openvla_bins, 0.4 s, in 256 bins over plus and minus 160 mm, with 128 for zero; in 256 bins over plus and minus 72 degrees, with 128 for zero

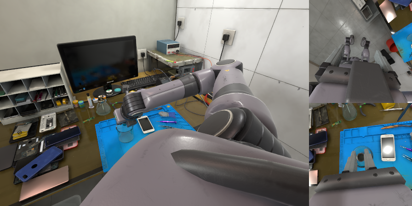R -131 73 631, -34 33 88, 86 -26 43, 24. L -312 102 136, 0 84 55, 42 -50 76, 94. Camera 1279, 0 -84 -55

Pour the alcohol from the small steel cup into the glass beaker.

128 128 128 128 128 128 57 128 128 128 128 128 128 255
